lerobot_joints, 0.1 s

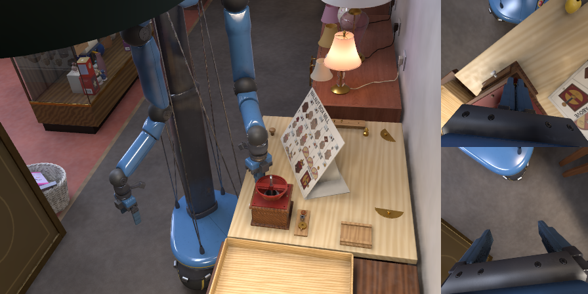R joints 78 -10 71 0 -62 0, 132 -449 726, 0 0 -100, 98 22 0, 94. L joints -27 16 79 1 -94 26, 482 5 920, 0 -1 -100, 2 100 -1, 8. Torso joints 831. Base. Camera 1556 -715 2111, -70 37 -61, 53 84 -10
{"right_j1.pos": 77.5, "right_j2.pos": -9.7, "right_j3.pos": 71.5, "right_j4.pos": 0.0, "right_j5.pos": -61.6, "right_j6.pos": -0.3, "right_grip.pos": 100, "left_j1.pos": -27.3, "left_j2.pos": 15.7, "left_j3.pos": 78.6, "left_j4.pos": 0.7, "left_j5.pos": -94.1, "left_j6.pos": 26.1, "left_grip.pos": 8, "t1.pos": 830.9, "forward.pos": 0.0, "left.pos": 0.0, "turn_left.pos": 0.0}

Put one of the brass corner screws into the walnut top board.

{"right_j1.pos": 77.5, "right_j2.pos": -9.7, "right_j3.pos": 71.5, "right_j4.pos": 0.0, "right_j5.pos": -61.6, "right_j6.pos": -0.3, "right_grip.pos": 100, "left_j1.pos": -27.3, "left_j2.pos": 15.7, "left_j3.pos": 78.6, "left_j4.pos": 0.7, "left_j5.pos": -94.1, "left_j6.pos": 26.1, "left_grip.pos": 19, "t1.pos": 830.9, "forward.pos": 0.1, "left.pos": 0.0, "turn_left.pos": 0.0}
